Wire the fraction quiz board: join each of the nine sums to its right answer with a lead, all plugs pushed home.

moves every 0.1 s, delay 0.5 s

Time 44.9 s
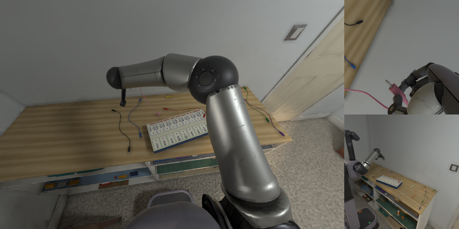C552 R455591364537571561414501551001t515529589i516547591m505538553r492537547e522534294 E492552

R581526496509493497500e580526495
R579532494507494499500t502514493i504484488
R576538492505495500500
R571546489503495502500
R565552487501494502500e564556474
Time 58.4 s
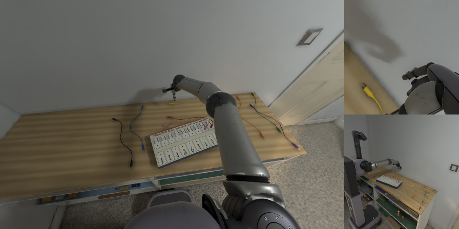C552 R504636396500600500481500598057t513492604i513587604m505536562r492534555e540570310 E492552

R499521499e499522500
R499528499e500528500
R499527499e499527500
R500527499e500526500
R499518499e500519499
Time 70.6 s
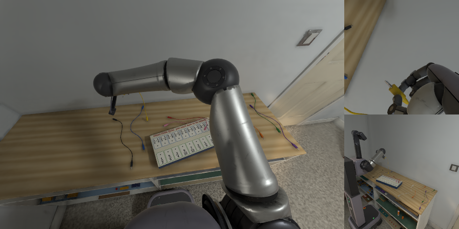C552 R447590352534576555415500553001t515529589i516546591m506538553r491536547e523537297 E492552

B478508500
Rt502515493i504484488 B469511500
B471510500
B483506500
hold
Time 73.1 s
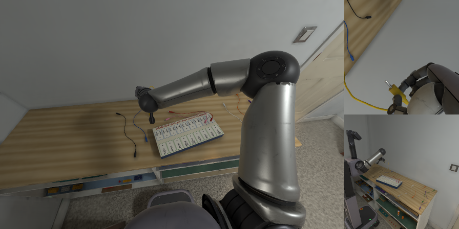C552 R477596353529557577407498536001t515529590i516546591m506538553r491536547e547534297 E492552

R570546489502498500500
R565553488501497500500
R558560490501496500500
R552564495501496498500
R542561503503495496500
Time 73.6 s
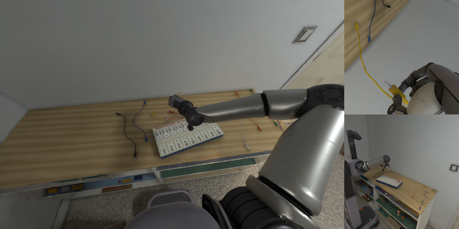C552 R512607353523544587404496528001t515528590i516546591m506538553r491536547e581546289 E492552

R531554509504494494500
R519542511504494495500
R510531511502495496500
R504518507
hold
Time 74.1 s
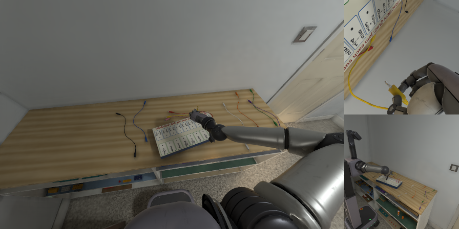C552 R538631351519542589403495523001t515528590i516546591m506538553r491536547e601568272 E492552

hold
hold
hold
hold
hold
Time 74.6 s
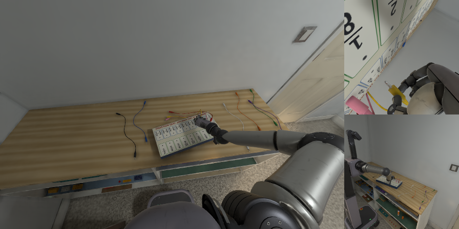C552 R545646354515538591401500516001t515528590i516546591m506538553r491536547e600574276 E492552

R499499500
hold
R500500501
hold
R499500500
R499499499501500500500
hold
R499502497502500500500
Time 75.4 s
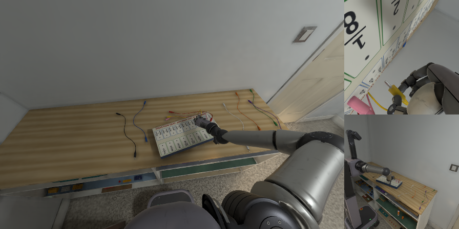C552 R545646355515538591401500516001t515528590i516546591m506538553r491536547e600574276 E492552

R498506494504500499500
R498509493505500499500
R498510494505500499500
R499510497504500499500
R499508498
R499506499
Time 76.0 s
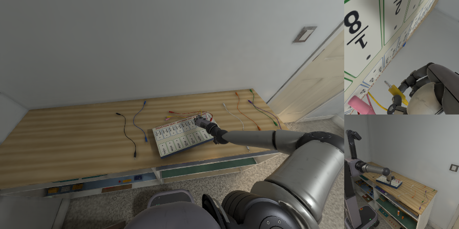C552 R545646355515537592401500517001t515528590i516546592m506538553r491536547e600574277 E492552

R499504500
R499503499
R499503497
R499502496
hold
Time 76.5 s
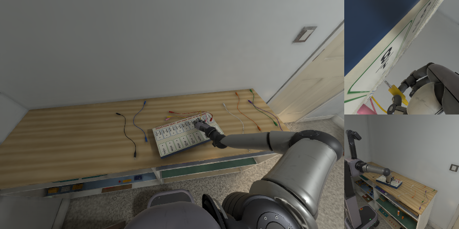C552 R545650353516531594401500516001t515528590i516546592m506538553r491536547e598577279 E492552

hold
hold
R498501498498500500500
R498502497497500501500
R498503497
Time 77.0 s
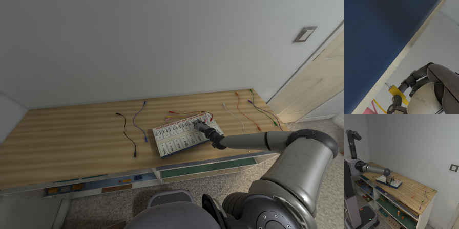C552 R545652352516531594401500516001t515528590i516546592m506538553r491536547e597577280 E492552

R499504497497500500500
R499505497497500500500e501503498
R500506498497500500500
R500508498
R501508499
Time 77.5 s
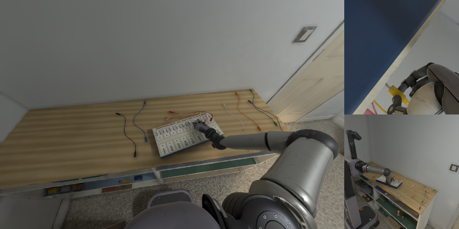C552 R544652352516532593401500517001t515528590i516546592m506538553r491536547e597577280 E492552

R501509499
R501509499
hold
hold
hold
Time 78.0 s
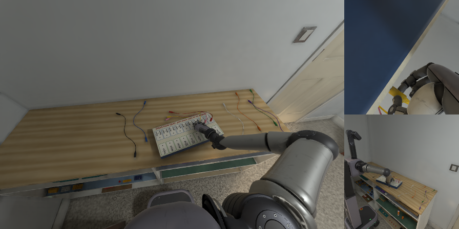C552 R544654352516535592401500517001t514528590i516546592m506538553r491536547e598578280 E492552

R500502500t502508497i502491494
R500500500t501500500i500499500
R499497493t500498500i500501500
R498494486t500497500i500503500
R496491479t500496500i500504499
